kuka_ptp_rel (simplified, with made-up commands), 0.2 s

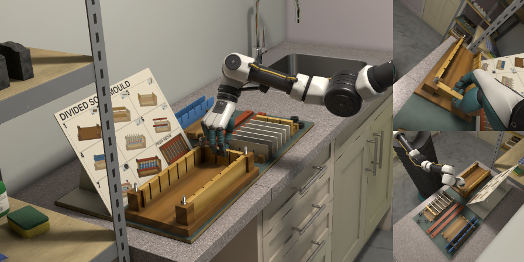R joints 46 27 58 55 -94 -67, 569 -374 80, 0 0 -100, 51 86 0, 11, tips 14 32 124, 24 58 126, 6 58 125, -10 43 56, -22 42 51. Torso joints 451. Base. Camera 520 1212 815, 7 -92 -39, -100 -5 -6

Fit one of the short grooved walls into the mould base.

PTP_REL {A1 0.03, A2 0.00, A3 -0.06, A4 -0.01, A5 0.01, A6 -0.03}
GRIP(19.2)
SET_thumb({thumb_x 0.0, thumb_y -3.8, thumb_z 0.2})
SET_index({index_x 0.2, index_y 3.8, index_z 0.3})
SET_middle({middle_x 0.1, middle_y 3.6, middle_z 0.3})
